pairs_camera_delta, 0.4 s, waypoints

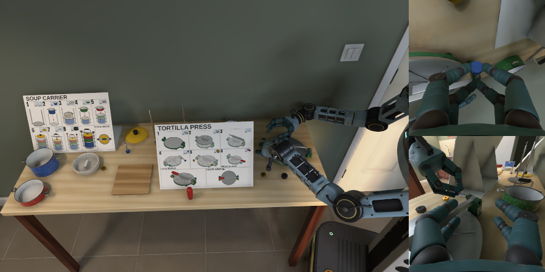R 348 -14 1408, -84 50 -20, -51 -60 62, 63, tips 19 -40 131, 19 39 132, -19 40 131, -19 -40 131. L 283 68 1333, -12 5 99, -95 -29 -10, 15, tips 19 15 130, 19 -16 130, -19 -5 131, -19 4 131. Base. Camera 1080, -4 -70 -71

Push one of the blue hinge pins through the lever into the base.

R: position x=+0 y=+0 z=+0 grip=+1 thumb thumb_x=+0 thumb_y=+0 thumb_z=+0 index index_x=+0 index_y=+0 index_z=+0 middle middle_x=+0 middle_y=+0 middle_z=+1 ring ring_x=+0 ring_y=+0 ring_z=+0 | L: position x=+2 y=-2 z=+1 rotation rx=+0.1 ry=+0.0 rz=+0.1 grip=-14 thumb thumb_x=+0 thumb_y=-24 thumb_z=-12 index index_x=-1 index_y=+40 index_z=-29 middle middle_x=+0 middle_y=+37 middle_z=-31 ring ring_x=+0 ring_y=-37 ring_z=-31 | base forward=+0 left=+0 turn_left=+0.0
